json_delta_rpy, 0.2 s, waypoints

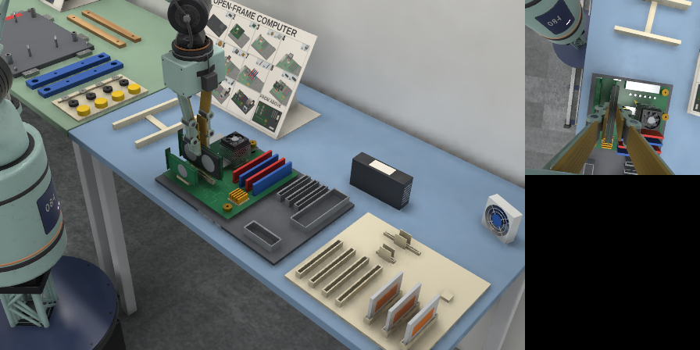R 540 -7 902, 0 0 -100, 69 72 0, 15. Base. Camera 700 -1223 1744, 0 79 -61, 100 1 1

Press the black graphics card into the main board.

{"arm": {"position": {"x": 1.2, "y": -0.2, "z": -1.9}, "rotation": {"roll": 0.2, "pitch": -0.1, "yaw": -0.6}, "grip": 0.00}, "base": {"forward": 0.2, "left": -0.2, "turn_left": 0.0}}
